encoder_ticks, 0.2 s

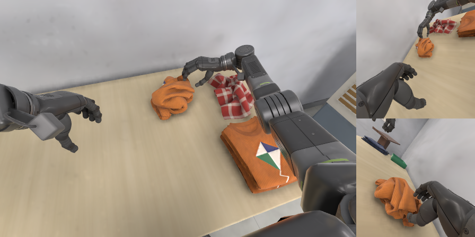R joints 63 25 -17 28 98 -86 -92, 629 -257 78, 17 52 -84, 26 80 54, 49, tips 15 15 124, 21 79 125, 4 79 125, -13 80 122, -27 81 109. L joints 110 54 -94 136 75 -66 54, 370 110 221, 0 1 -100, -83 55 1, 69, tips 15 -5 124, 21 -89 125, 4 -89 125, -13 -89 121, -27 -88 110. Torso joints 275. Base. Head -17 49. Camera 94 -23 558, 59 -20 -79, -30 -96 2
2762,2337,1854,2362,3158,1070,1002,49,15,15,124,21,79,125,4,79,125,-13,80,122,-27,81,109,3303,2659,977,3592,2900,1295,2666,69,15,-5,124,21,-89,125,4,-89,125,-13,-89,121,-27,-88,110,275,0,0,2048,1852,2602

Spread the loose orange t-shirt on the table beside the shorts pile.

2767,2332,1853,2349,3156,1072,994,48,15,15,124,21,79,125,4,79,125,-13,79,122,-27,81,109,3303,2659,977,3592,2900,1295,2665,69,15,-5,124,21,-88,125,4,-89,125,-13,-90,121,-27,-91,109,275,0,0,2048,1854,2602
